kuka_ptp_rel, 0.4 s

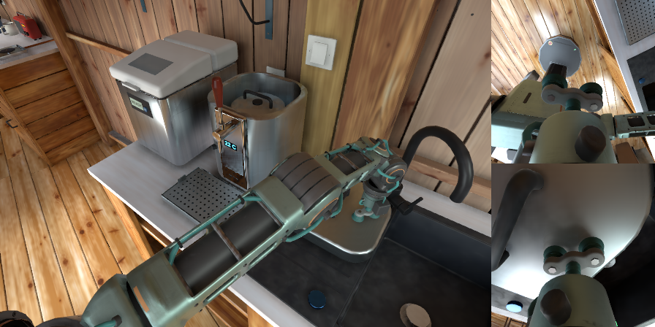R joints 113 58 -5 41 28 -59 -88, 420 -805 54, 1 0 -100, 12 -99 1, 0. L joints 157 -8 47 63 -66 -103 112, 382 -75 520, 0 0 -100, 0 -100 0, 40. Torso joints 739. Camera -31 -447 696, 74 -5 -67, -10 -99 -4

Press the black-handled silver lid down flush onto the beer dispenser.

R: PTP_REL {A1 9.27, A2 -0.67, A3 -4.35, A4 6.56, A5 4.58, A6 2.49, A7 -2.57}
L: PTP_REL {A1 -0.30, A2 -0.25, A3 0.19, A4 -0.42, A5 0.38, A6 -0.21, A7 -0.19}
